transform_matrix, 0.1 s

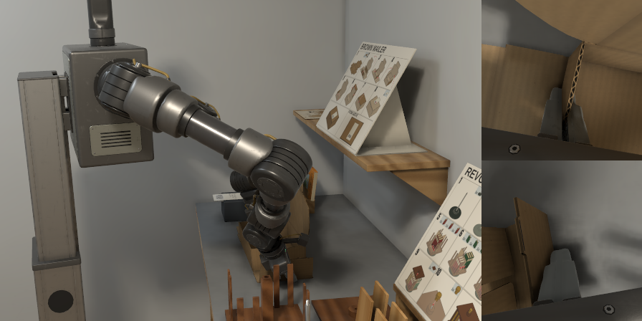R 476 -193 20, 50 27 -82, -15 -91 -39, 0. L 545 131 18, 39 -8 -92, -20 -98 0, 3. Base. Camera -111 -1597 711, 30 93 -23, 95 -31 -3
right matrix: 0.853 -0.146 0.501 0.476 -0.314 -0.911 0.268 -0.193 0.417 -0.386 -0.823 0.020; gripper: 0.000
left matrix: 0.898 -0.205 0.389 0.545 -0.188 -0.979 -0.081 0.131 0.398 -0.001 -0.918 0.018; gripper: 0.003
base: 0.000 0.000 0.000

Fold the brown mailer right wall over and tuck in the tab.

right matrix: 0.851 -0.144 0.506 0.478 -0.308 -0.916 0.258 -0.190 0.426 -0.376 -0.823 0.027
left matrix: 0.899 -0.206 0.386 0.546 -0.190 -0.979 -0.081 0.132 0.394 0.000 -0.919 0.007; gripper: 0.004
